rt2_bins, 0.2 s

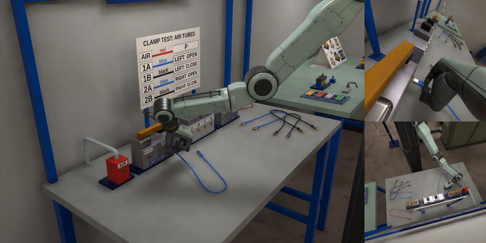R 657 -103 47, 20 -4 -98, -63 -77 -10, 0, tips 22 46 129, 25 64 131, 8 52 80, -13 49 72. Base. Camera 509 1103 689, 9 -92 -38, -100 -8 -2

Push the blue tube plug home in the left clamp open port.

0 132 126 129 128 128 128 255 129 131 126 129 125 126 128 128 127 128 128 126 128 128 128
